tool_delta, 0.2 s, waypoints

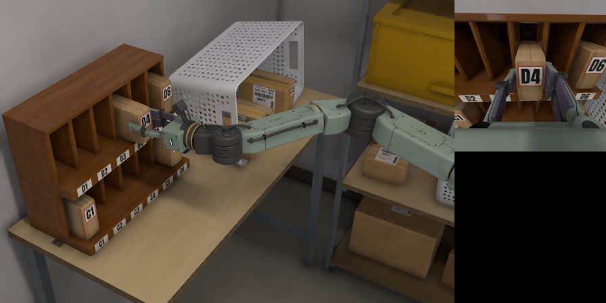R -201 792 1210, -83 11 55, 55 0 84, 48. Base. Camera 1037, 0 59 81, 100 -1 0

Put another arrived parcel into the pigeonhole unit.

R501500522500501500492
